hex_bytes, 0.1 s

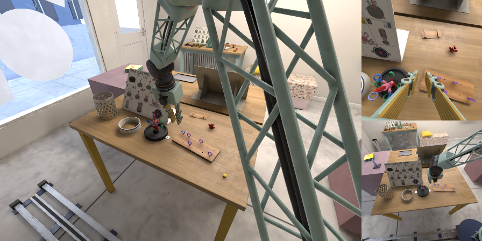R -27 530 730, 16 96 23, 87 -3 -49, 27. Base. Camera 651, 0 59 80, 100 0 0

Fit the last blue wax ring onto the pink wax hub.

7C688184C7FA850889D89800800800
